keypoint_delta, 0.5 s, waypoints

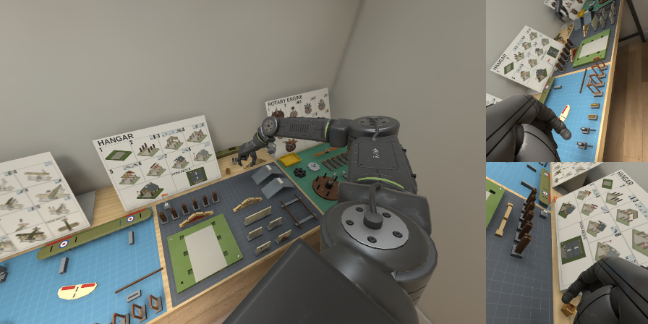R 15 516 529, 1 100 -2, -100 1 7, 19, tips 12 17 105, 13 61 106, 5 37 62, -8 34 55, -18 33 50. L -499 404 -199, 0 100 0, -31 0 -95, 22, tips 12 -15 104, 13 -64 105, 5 -37 62, -8 -34 55, -18 -33 50. Base. Head -42 43. Camera 1447, 0 69 72, 100 0 0

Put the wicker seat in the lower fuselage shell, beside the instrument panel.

R412572571495500499506500510t500500500i500500500m500500500l500500500 L499500499500499496503499505t500500500i500500500m500500500r500500500l500500499 B500500500
